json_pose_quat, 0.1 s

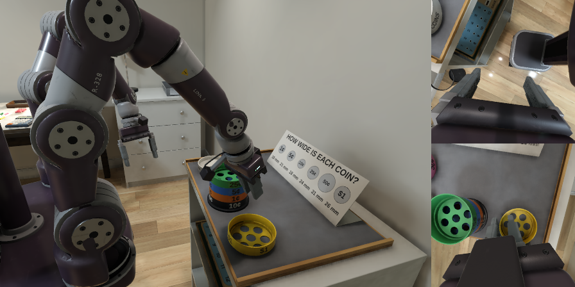R 426 -223 124, 41 0 -91, 1 -100 0, 22. L 299 215 69, 3 -34 -94, -100 3 -5, 94. Camera 21 -601 486, 55 73 -40, 80 -60 1
{"right": {"position": [0.426, -0.223, 0.124], "rotation": [0.001, 0.978, 0.007, 0.210], "gripper": 0.022}, "left": {"position": [0.299, 0.215, 0.069], "rotation": [0.107, 0.682, -0.710, 0.136], "gripper": 0.094}}

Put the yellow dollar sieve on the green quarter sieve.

{"right": {"position": [0.410, -0.269, 0.103], "rotation": [0.000, 0.980, 0.020, 0.200]}, "left": {"position": [0.299, 0.216, 0.069], "rotation": [0.107, 0.682, -0.711, 0.136]}}
